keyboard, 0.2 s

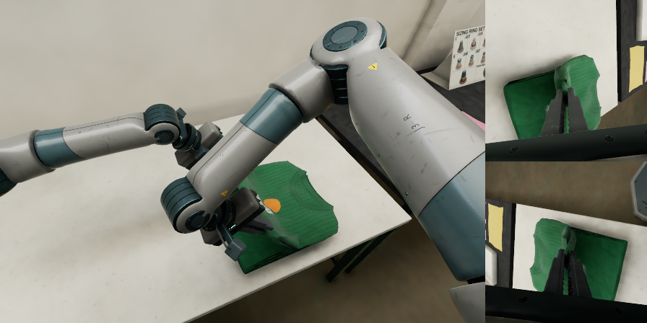R 56 540 268, 56 79 24, -73 61 -32, 8. L -31 540 470, 56 79 25, 73 -61 32, 8. Base. Head 0 48. Camera 738, 0 75 67, 100 0 0

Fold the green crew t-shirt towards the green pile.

R> d13 r18 w6 k1 j1 x1 L> d13 r18 w6 k1 j1 x1
